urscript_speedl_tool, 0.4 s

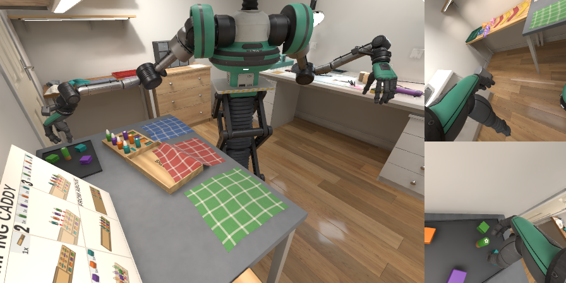R -631 411 705, 1 100 2, -100 1 10, 40, tips 15 19 124, 23 74 125, 6 74 126, -10 40 66, -21 39 59. L 687 290 833, 0 100 0, 17 0 99, 96, tips 15 12 123, 21 -106 124, 4 -106 125, -13 -107 122, -28 -104 102. Base. Camera 512, -1 52 85, 100 2 0

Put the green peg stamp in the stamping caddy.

speedl(in_tool([0.017, 0.020, -0.001, 0.00, 0.00, 0.00]), a=5) # right
rq_move(150) # right
set_thumb([0.000, 0.000, 0.000]) # right
set_index([0.000, 0.000, 0.000]) # right
set_middle([0.000, 0.000, 0.000]) # right
set_ring([0.000, 0.000, 0.000]) # right
set_little([0.000, 0.000, 0.000]) # right
speedl(in_tool([0.000, 0.000, 0.000, 0.00, 0.00, 0.00]), a=5) # left
rq_move(0) # left
set_thumb([0.000, 0.000, 0.000]) # left
set_index([0.000, 0.000, 0.000]) # left
set_middle([0.000, 0.000, 0.000]) # left
set_ring([0.000, 0.000, 0.000]) # left
set_little([0.000, 0.000, 0.000]) # left
set_base([0.000, 0.000, 0.000])
